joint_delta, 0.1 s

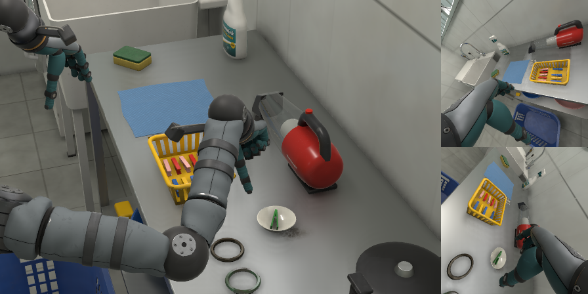R joints 54 67 -30 91 70 -76 -17, 510 -382 997, 12 -24 -96, 90 43 1, 62, tips 15 -6 125, 15 99 126, 6 44 74, -10 40 66, -22 39 59. L joints 118 15 -85 96 -99 93 -100, 446 -28 1116, 0 0 -100, -100 0 0, 96, tips 15 12 123, 21 -106 124, 4 -106 125, -13 -107 122, -28 -104 102. Torso joints 699. Camera -525 -843 1820, 74 37 -56, 45 -89 0

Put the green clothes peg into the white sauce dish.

R503501501505504493505499t500500500i500500500m500500499r500500500l501500500 L500500500500500500500500
